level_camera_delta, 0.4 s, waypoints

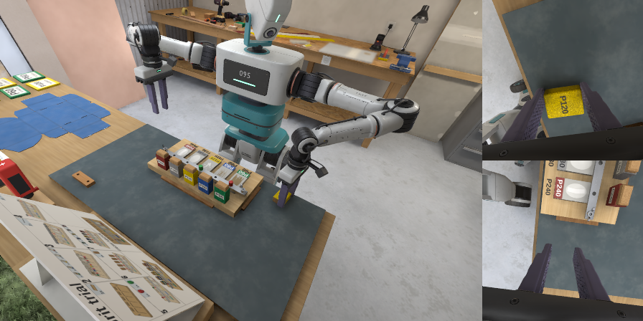R -281 461 820, 0 100 -1, -53 0 -85, 37. L 215 633 539, 1 100 0, -64 0 -77, 59. Base. Camera 1512, 5 65 76, 100 -8 0

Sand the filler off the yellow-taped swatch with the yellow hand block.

R500500500 L449456521500521500490 B500500500
